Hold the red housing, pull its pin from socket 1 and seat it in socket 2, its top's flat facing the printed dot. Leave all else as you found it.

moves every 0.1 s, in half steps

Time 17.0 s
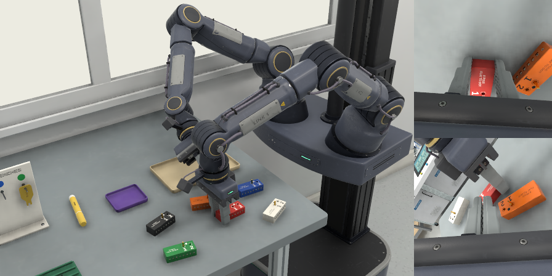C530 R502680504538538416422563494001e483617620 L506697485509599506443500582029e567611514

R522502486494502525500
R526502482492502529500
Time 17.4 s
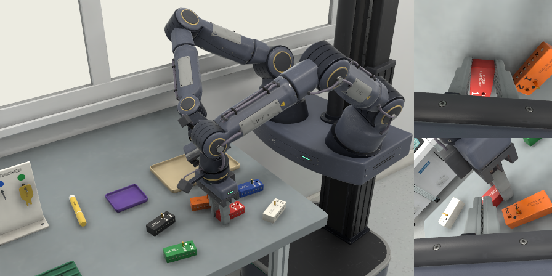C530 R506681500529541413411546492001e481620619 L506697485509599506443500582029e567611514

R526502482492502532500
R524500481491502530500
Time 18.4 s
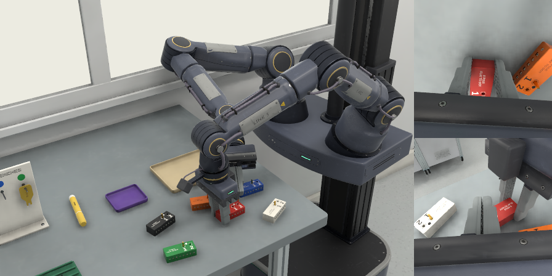C530 R517684492508538408400501492001e477639611 L506697485509599506443500582029e567611514

R501502502
hold
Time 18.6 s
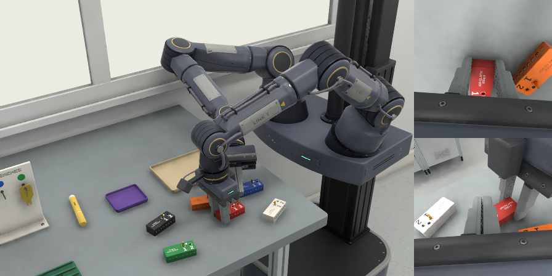C530 R517685492508538408400501492001e476639611 L506697485509599506443500582029e567611514

hold
R501502502
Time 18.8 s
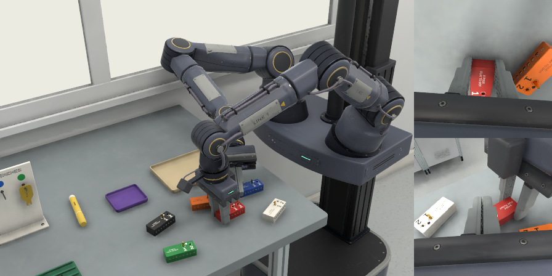C530 R517685492508538408400501492001e476639611 L506697485509599506443500582029e567611514

R500504500
R500506500
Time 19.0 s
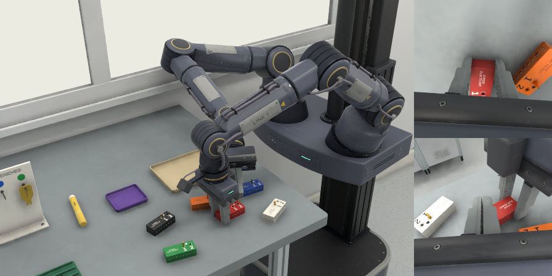C530 R517685492508538408400501492001e476640611 L506697485509599506443500582029e567611514

R501506502
R501504502
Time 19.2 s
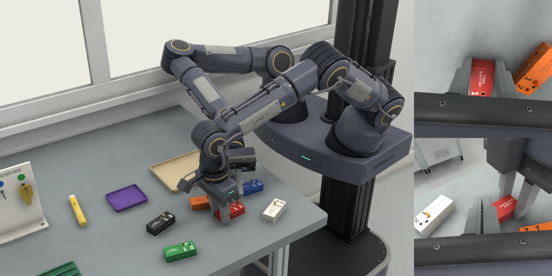C530 R517686492508538408400501492001e476641611 L506697485509599506443500582029e567611514

R501504502
R501506502
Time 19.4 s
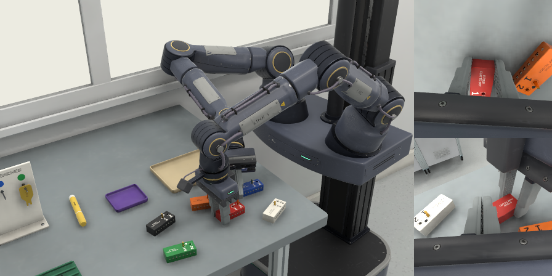C530 R517687492508537408400501492001e476641611 L506697485509599506443500582029e567611514

R501506502
hold
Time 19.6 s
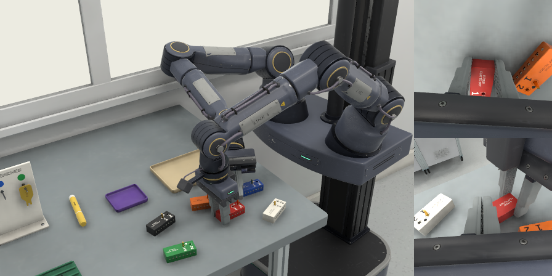C530 R517687492508537408400501492001e476642611 L506697485509599506443500582029e567611514

hold
hold
R501504502
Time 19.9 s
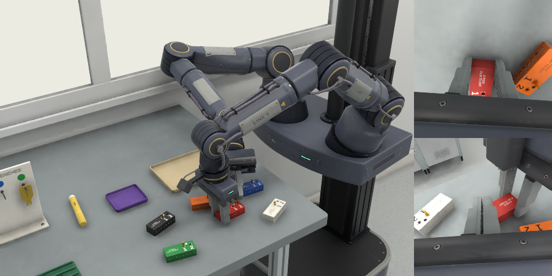C530 R517687492508537407400501492001e476642611 L506697485509599506443500582029e567611514

R501508502
R501510502
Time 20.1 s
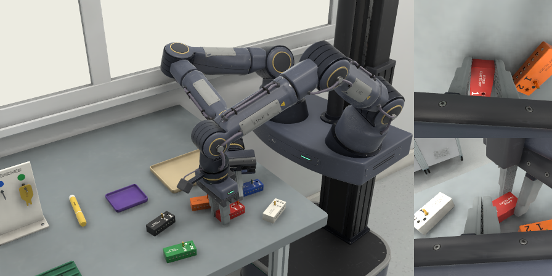C530 R517688492508537407400501492001e476643611 L506697485509599506443500582029e567611514

R501512502
R500512503
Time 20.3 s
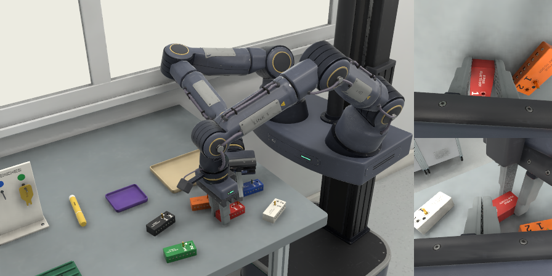C530 R517688492508537407400501492001e475644611 L506697485509599506443500582029e567611514

R500514503
R500516503
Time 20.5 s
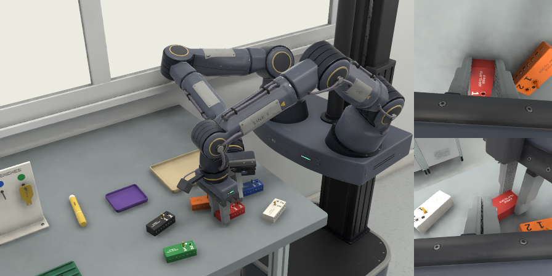C530 R517689492508537407400501492001e475645611 L506697485509599506443500582029e567611514

hold
R501510502
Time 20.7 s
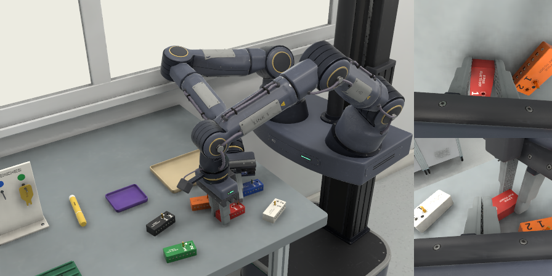C530 R517689492508536407400501492001e475646611 L506697485509599506443500582029e567611514

hold
hold
R501502502
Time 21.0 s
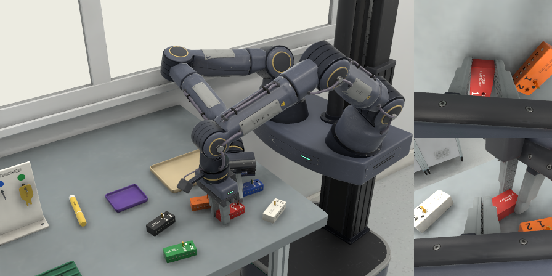C530 R517689492508536407400501492001e475646611 L506697485509599506443500582029e567611514

R501496502
R500494500
